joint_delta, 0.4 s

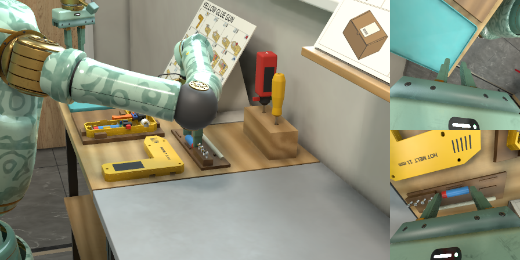R joints 89 47 -73 109 -141 120 37, 515 -218 35, 0 0 -100, 31 95 0, 70. L joints 127 61 -95 124 -115 117 -67, 443 259 158, 0 1 -100, -100 1 0, 25. Torso joints 179. Base. Camera -347 -1388 616, 56 75 -36, 81 -59 2

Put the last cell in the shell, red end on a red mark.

R513500501501505511496490 L500501500500500500500500 B500500500
